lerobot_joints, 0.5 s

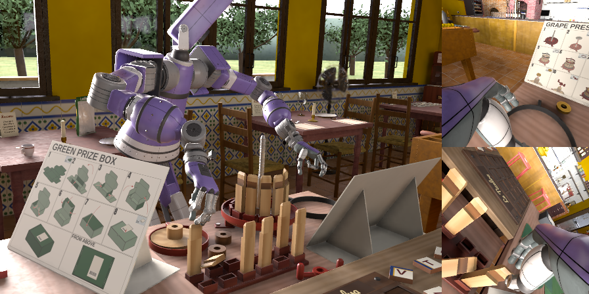R joints 103 68 -103 88 43 -58 54, 535 -483 189, -11 -33 -94, 95 -32 0, 18, tips 15 31 125, 24 63 125, 6 63 125, -10 40 66. L joints 66 74 -80 106 14 -28 121, 502 298 133, 29 -50 -82, -87 -50 0, 68, tips 15 -5 125, 24 -88 125, 6 -88 125, -10 -41 65. Torso joints 476. Base. Camera 1192 -1328 616, -56 80 -22, 82 58 3
{"right_j1.pos": 102.6, "right_j2.pos": 67.7, "right_j3.pos": -103.2, "right_j4.pos": 88.2, "right_j5.pos": 42.8, "right_j6.pos": -58.0, "right_j7.pos": 53.8, "right_grip.pos": 19, "right_thumb_x.pos": 14.9, "right_thumb_y.pos": 30.7, "right_thumb_z.pos": 124.7, "right_index_x.pos": 23.9, "right_index_y.pos": 63.4, "right_index_z.pos": 125.5, "right_middle_x.pos": 6.4, "right_middle_y.pos": 63.5, "right_middle_z.pos": 125.4, "right_ring_x.pos": -9.5, "right_ring_y.pos": 40.1, "right_ring_z.pos": 65.7, "left_j1.pos": 66.1, "left_j2.pos": 73.7, "left_j3.pos": -80.4, "left_j4.pos": 106.4, "left_j5.pos": 13.6, "left_j6.pos": -27.7, "left_j7.pos": 120.6, "left_grip.pos": 71, "left_thumb_x.pos": 14.7, "left_thumb_y.pos": -5.0, "left_thumb_z.pos": 124.6, "left_index_x.pos": 24.0, "left_index_y.pos": -88.3, "left_index_z.pos": 125.5, "left_middle_x.pos": 6.0, "left_middle_y.pos": -88.3, "left_middle_z.pos": 125.3, "left_ring_x.pos": -10.0, "left_ring_y.pos": -40.7, "left_ring_z.pos": 65.4, "t1.pos": 475.8, "forward.pos": 0.0, "left.pos": 0.0, "turn_left.pos": 0.0}

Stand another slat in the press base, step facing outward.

{"right_j1.pos": 102.0, "right_j2.pos": 66.2, "right_j3.pos": -106.9, "right_j4.pos": 86.0, "right_j5.pos": 41.6, "right_j6.pos": -54.2, "right_j7.pos": 56.3, "right_grip.pos": 0, "right_thumb_x.pos": 15.0, "right_thumb_y.pos": 41.2, "right_thumb_z.pos": 124.8, "right_index_x.pos": 24.0, "right_index_y.pos": 52.4, "right_index_z.pos": 125.6, "right_middle_x.pos": 6.4, "right_middle_y.pos": 53.6, "right_middle_z.pos": 125.5, "right_ring_x.pos": -9.5, "right_ring_y.pos": 40.2, "right_ring_z.pos": 65.8, "left_j1.pos": 66.2, "left_j2.pos": 73.7, "left_j3.pos": -80.4, "left_j4.pos": 106.5, "left_j5.pos": 13.7, "left_j6.pos": -27.8, "left_j7.pos": 120.5, "left_grip.pos": 71, "left_thumb_x.pos": 14.8, "left_thumb_y.pos": -4.6, "left_thumb_z.pos": 124.6, "left_index_x.pos": 24.0, "left_index_y.pos": -88.4, "left_index_z.pos": 125.5, "left_middle_x.pos": 6.0, "left_middle_y.pos": -88.8, "left_middle_z.pos": 125.3, "left_ring_x.pos": -10.0, "left_ring_y.pos": -40.8, "left_ring_z.pos": 65.1, "t1.pos": 475.3, "forward.pos": 0.0, "left.pos": 0.0, "turn_left.pos": 0.0}
